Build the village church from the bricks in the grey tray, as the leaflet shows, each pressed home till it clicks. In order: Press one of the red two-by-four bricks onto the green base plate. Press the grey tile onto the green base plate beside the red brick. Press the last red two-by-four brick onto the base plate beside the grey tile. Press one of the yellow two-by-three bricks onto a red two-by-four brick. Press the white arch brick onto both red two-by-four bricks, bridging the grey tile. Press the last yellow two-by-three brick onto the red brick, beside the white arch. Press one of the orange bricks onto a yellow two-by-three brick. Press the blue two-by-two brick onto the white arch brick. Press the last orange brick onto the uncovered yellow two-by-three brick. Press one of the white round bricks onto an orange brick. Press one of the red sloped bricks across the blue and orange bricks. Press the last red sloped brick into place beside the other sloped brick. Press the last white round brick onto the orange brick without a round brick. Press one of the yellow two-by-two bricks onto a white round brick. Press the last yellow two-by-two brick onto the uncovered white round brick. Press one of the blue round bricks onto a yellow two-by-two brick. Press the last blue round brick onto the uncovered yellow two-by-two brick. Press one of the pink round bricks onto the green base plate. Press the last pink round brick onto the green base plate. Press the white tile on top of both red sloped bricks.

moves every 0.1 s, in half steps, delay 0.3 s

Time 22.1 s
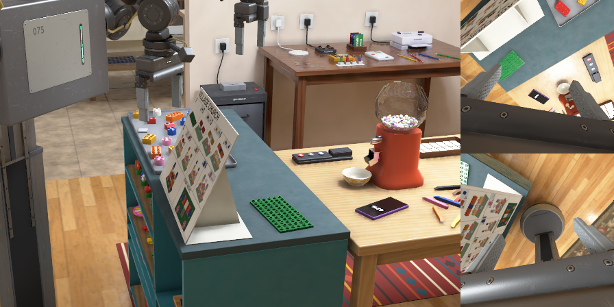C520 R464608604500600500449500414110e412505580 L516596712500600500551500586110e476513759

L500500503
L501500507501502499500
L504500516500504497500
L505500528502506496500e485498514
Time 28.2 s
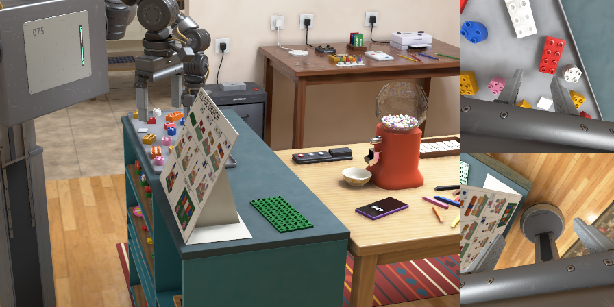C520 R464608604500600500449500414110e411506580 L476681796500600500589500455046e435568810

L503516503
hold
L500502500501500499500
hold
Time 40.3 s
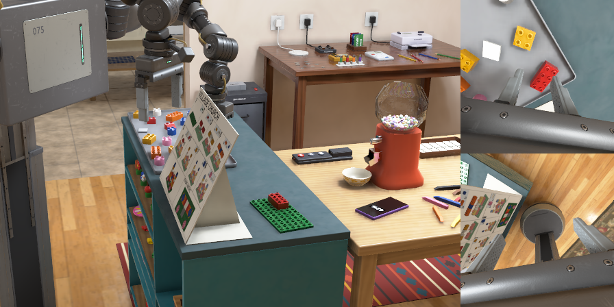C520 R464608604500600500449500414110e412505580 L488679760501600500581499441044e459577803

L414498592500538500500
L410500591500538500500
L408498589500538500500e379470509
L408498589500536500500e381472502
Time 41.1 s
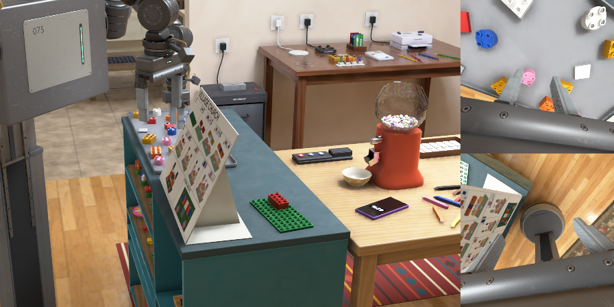C520 R464608604500600500449500414110e412505580 L455679795500600500545500411044e414565811

L417504581500534500500
L427508571500530500500
L439510560500526500500e463500490
L452514545500518500500
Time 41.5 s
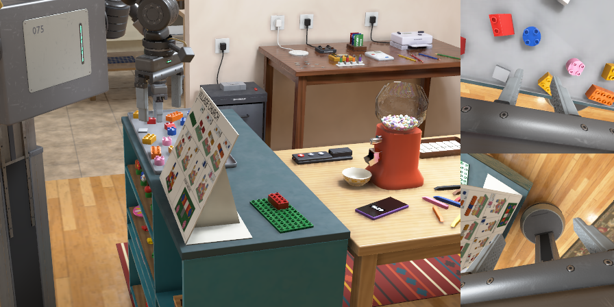C520 R464608604500600500449500414110e412505580 L438679811500600500523500403044e399561808

L465516533500514500500
L480518519500508500500
L488518511501506501500
L496512504
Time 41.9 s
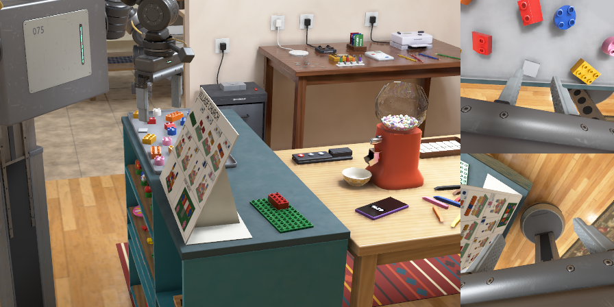C520 R464608604500600500449500414110e412505580 L428682820500600500509500400044e394561807

hold
hold
hold
L500512500499502499500
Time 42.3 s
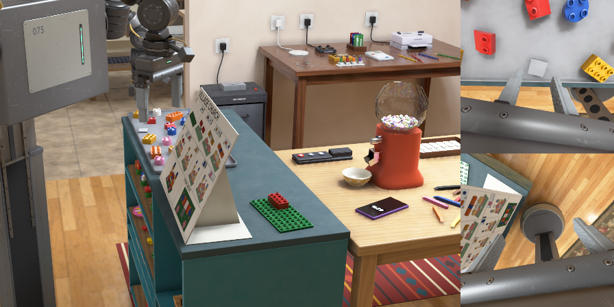C520 R465608604500600500449500414110e412505580 L427684822499600500506500400044e394563807

L500526500499506499500
L501540499
L499542499
L500538497
L499530499
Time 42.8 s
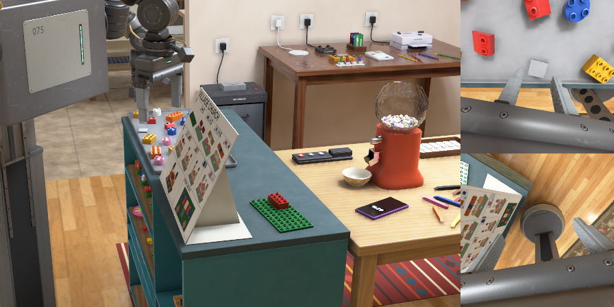C520 R464608604500600500449500414110e412505580 L427687822500600499504499400044e395566808

L500516500
hold
hold
L500500500500500500460
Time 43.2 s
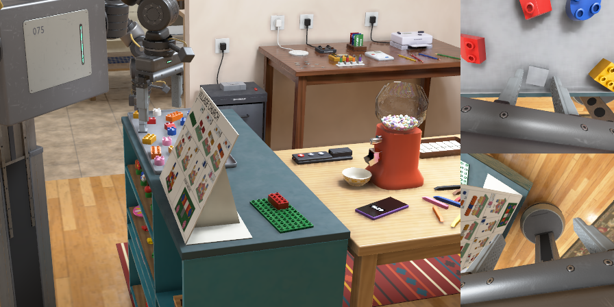C520 R464608604500600500449500414110e412505580 L427694822500600499504499400044e396571809

L500500500500502500460
L500500500500502500460
hold
hold
hold
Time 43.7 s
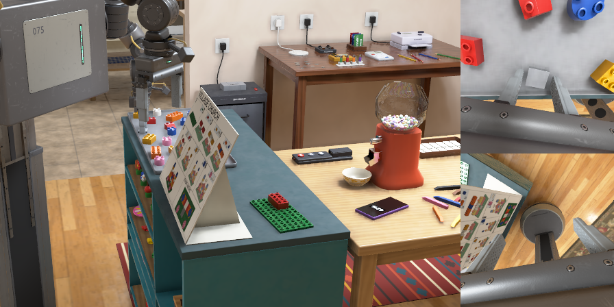C520 R464608604500600500449500414110e412505580 L427694822500600499503499400044e396571809

L499498499500500500465
hold
L500500500
hold
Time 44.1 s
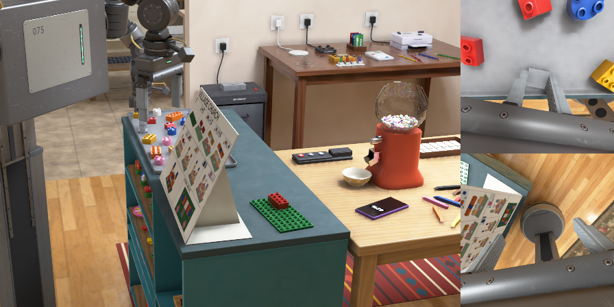C520 R464608604500600500449500414110e412505580 L427694822500600499503499400031e396571809

L500500500
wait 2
L500480500
L500462500e490470495
L506450495501498501500
L513452488
L533460471500498500500
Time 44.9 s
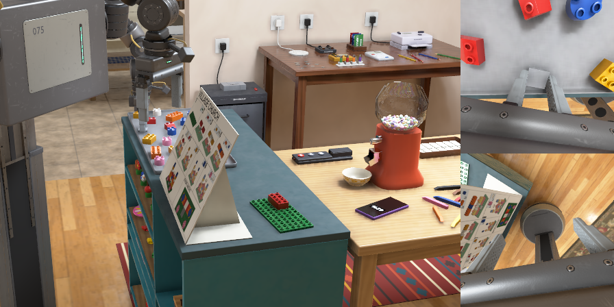C520 R464608604500600500449500414110e412505580 L427691822500600500503500400031e396569808

L548468458500498500500
L570474440500496500500
L584478429500494500500e551496510
L593482421500494500500e566506512
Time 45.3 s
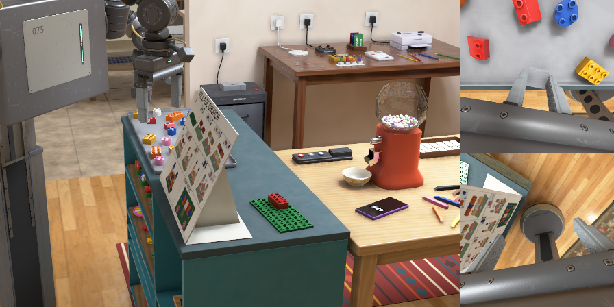C520 R464608604500600500449500414110e412505580 L432683817500600500504500400031e397562808

L597486417500494500500e577512512
L596488415500494500500e587514511
L597490417500494500500e593518508
L596490415500494500500e600518504
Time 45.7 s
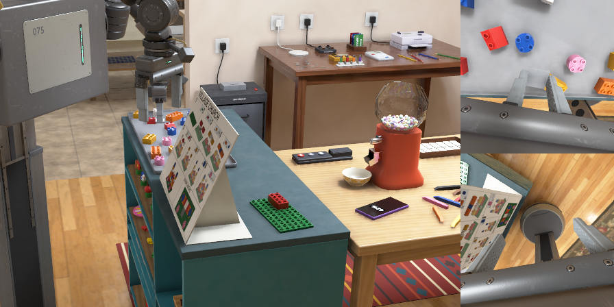C520 R464608604500600500449500414110e412505580 L448679803500600500508500400031e409562810

L595490414500494500500e608524498
L592490411500494500500e608528492
L589492408500494500500
L586494405500494500500
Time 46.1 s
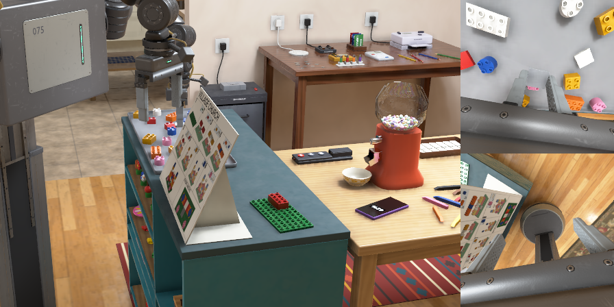C520 R464608604500600500449500414110e412505580 L466677787500600500512500401031e427566811

L581496402500492500500
L578498399500492500500
L575498396500494500500
L572498393500494500500
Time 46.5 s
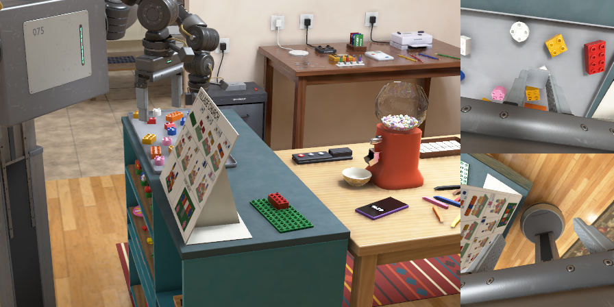C520 R464608604500600500449500414110e412505580 L482676770500600500516500401031e449572807

L570498390500494500500
L566500389500494500500
L561502390500494500500e604526421
L559504387500494500500
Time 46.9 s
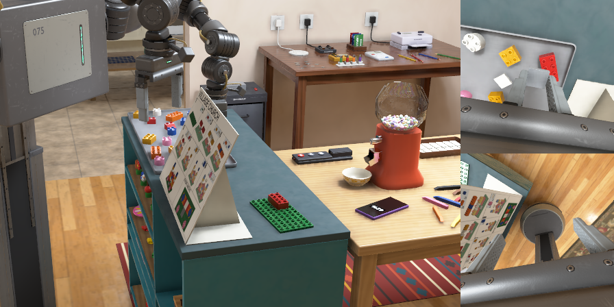C520 R464608604500600500449500414110e412505580 L496676750500600500521500402031e470578797

L557504386499494499500
L553506384500494500500
L550506381499494499500
L546506383501494499500
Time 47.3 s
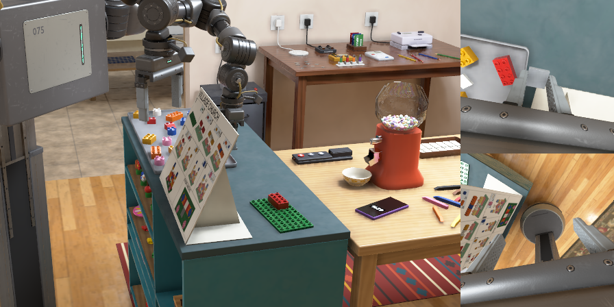C520 R464608604500600500449500414110e412505580 L507676729500600500525500403031e489583781

L545508381501494499500e566510389
L545508378500492500500e563496377
L545508378e553494378
L545506381499494499500e542500384
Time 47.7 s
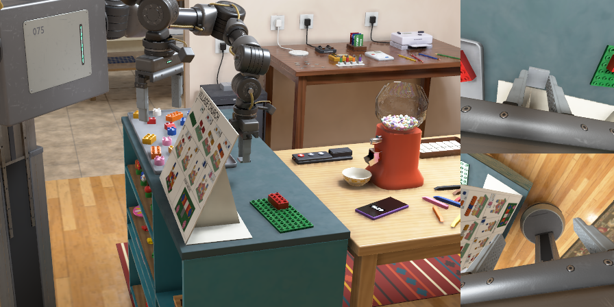C520 R464608604500600500449500414110e412505580 L516678707500600500528500404031e502587761

L543506382499494499500
L540508388500494497500
L537510396500494500500
L531512410
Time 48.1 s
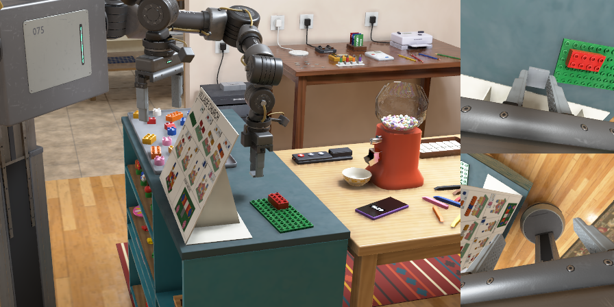C520 R464608604500600500449500414110e412505580 L524679685500600500533500405031e511587739

L529514423499496499500
L522516438500496497500
L518516450
L512516464
